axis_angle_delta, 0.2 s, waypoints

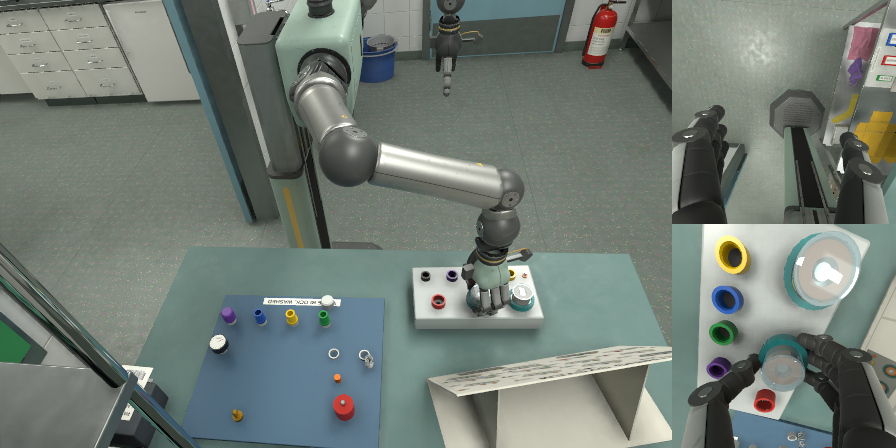R 446 -542 77, -4 1 -100, 46 -89 -2, 49, tips 0 -34 145, 23 23 146, 0 32 146, -23 23 146. L 380 155 236, 0 0 -100, 0 -100 0, 126, tips 0 76 145, 23 -74 147, 0 -74 147, -23 -74 147. Base. Camera 313 -1157 945, -19 68 -71, 98 14 -12

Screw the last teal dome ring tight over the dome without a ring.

right position: 0.3 -0.1 0.3; rotation: -0.50 -0.33 -0.80 1.1; gripper: 3.4; thumb: 0.0 2.3 -0.6; index: 0.0 -0.9 -0.3; middle: 0.0 -1.3 -0.3; ring: 0.0 -0.8 -0.3
left position: 0.0 0.0 0.0; rotation: -0.60 -0.79 0.13 0.1
base: 0.0 0.0 0.0
